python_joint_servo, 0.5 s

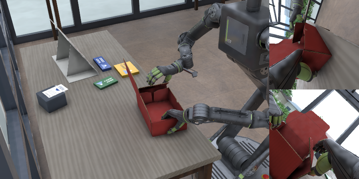R joints 17 45 -56 126 -39 -54 70, 467 -127 90, 72 4 -69, 66 24 71, 63, tips 14 6 125, 21 84 125, 4 84 125, -13 84 122, -28 87 109. L joints 29 35 -33 92 79 -57 -84, 523 134 17, 51 -16 -84, 9 99 -14, 6, tips 10 -32 124, 20 -54 123, 3 -53 125, -12 -60 121, -28 -58 110. Torso joints 388. Base. Camera 1037 1166 975, -28 -80 -54, -93 37 -7
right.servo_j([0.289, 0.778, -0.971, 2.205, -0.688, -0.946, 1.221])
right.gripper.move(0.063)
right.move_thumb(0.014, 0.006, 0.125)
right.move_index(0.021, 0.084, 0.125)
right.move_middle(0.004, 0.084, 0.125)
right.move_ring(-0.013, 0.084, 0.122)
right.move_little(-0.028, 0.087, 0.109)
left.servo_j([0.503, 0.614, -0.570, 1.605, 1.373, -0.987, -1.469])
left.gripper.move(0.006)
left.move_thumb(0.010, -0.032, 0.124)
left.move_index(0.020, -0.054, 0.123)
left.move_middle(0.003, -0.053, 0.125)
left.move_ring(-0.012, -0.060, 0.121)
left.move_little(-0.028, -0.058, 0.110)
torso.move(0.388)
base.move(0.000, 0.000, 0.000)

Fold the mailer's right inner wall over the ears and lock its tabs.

right.servo_j([0.471, 0.816, -1.054, 2.147, -0.430, -0.788, 1.050])
right.gripper.move(0.042)
right.move_thumb(0.016, 0.018, 0.125)
right.move_index(0.021, 0.072, 0.125)
right.move_middle(0.004, 0.071, 0.125)
right.move_ring(-0.013, 0.072, 0.122)
right.move_little(-0.028, 0.074, 0.109)
left.servo_j([0.471, 0.602, -0.579, 1.588, 1.365, -0.954, -1.514])
left.gripper.move(0.000)
left.move_thumb(0.016, -0.047, 0.120)
left.move_index(0.020, -0.053, 0.123)
left.move_middle(0.004, -0.049, 0.123)
left.move_ring(-0.012, -0.060, 0.120)
left.move_little(-0.028, -0.056, 0.109)
